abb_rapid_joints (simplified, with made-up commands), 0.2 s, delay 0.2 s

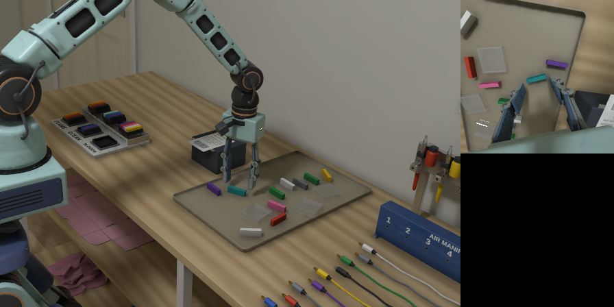R joints -8 53 -16 89 19 41 -44, 584 -32 810, 0 0 -100, -47 89 0, 60. Torso joints 368. Base. Camera -224 -1047 1533, 54 71 -45, 81 -58 6
MoveAbsJ [-7.5,53.1,-15.7,88.5,19.1,40.9,-44.4], v10, fine, tool0;
g_MoveTo 60.2;
Set_torso [367.9];
Set_base [0.0,0.0,0.0];

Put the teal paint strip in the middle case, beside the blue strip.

MoveAbsJ [-8.1,54.6,-16.6,88.4,21.0,39.9,-45.9], v30, fine, tool0;
